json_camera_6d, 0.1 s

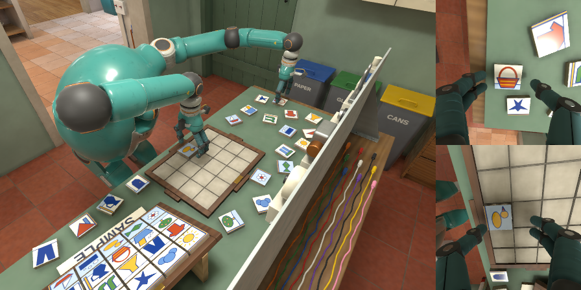R -91 3 865, -6 71 70, 78 47 -42, 73, tips 0 -46 146, 12 45 147, -12 45 147. L 284 -222 1136, -2 73 68, -53 57 -63, 74, tips 0 46 145, 12 -45 147, -12 -45 147. Base. Camera 657, 2 -73 -68
{"right": {"position": [-0.091, 0.003, 0.865], "rotation": [0.626, -0.516, 0.585, 0.777, 0.473, -0.415], "gripper": 0.073, "thumb": [0.000, -0.046, 0.146], "index": [0.012, 0.045, 0.147], "middle": [-0.012, 0.045, 0.147]}, "left": {"position": [0.284, -0.222, 1.136], "rotation": [0.845, 0.373, -0.382, -0.534, 0.567, -0.627], "gripper": 0.074, "thumb": [0.000, 0.046, 0.145], "index": [0.012, -0.045, 0.147], "middle": [-0.012, -0.045, 0.147]}, "base": [0.000, 0.000, 0.000]}

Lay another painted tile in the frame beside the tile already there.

{"right": {"position": [-0.089, 0.006, 0.861], "rotation": [0.633, -0.512, 0.581, 0.772, 0.477, -0.420], "gripper": 0.074, "thumb": [0.000, -0.046, 0.146], "index": [0.012, 0.045, 0.147], "middle": [-0.012, 0.045, 0.147]}, "left": {"position": [0.284, -0.221, 1.136], "rotation": [0.845, 0.374, -0.383, -0.535, 0.567, -0.627], "gripper": 0.074, "thumb": [0.000, 0.046, 0.145], "index": [0.012, -0.045, 0.146], "middle": [-0.012, -0.045, 0.146]}, "base": [0.000, 0.000, 0.000]}
